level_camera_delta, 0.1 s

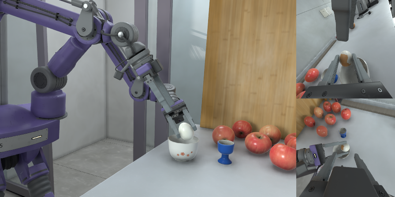R 64 143 755, 55 84 -3, -20 10 -97, 58. L 115 220 755, 19 30 -93, -90 44 -4, 41. Camera 320, 0 16 99, 100 -2 0

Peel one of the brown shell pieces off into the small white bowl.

R516526502500499499500 L499501501499501501498
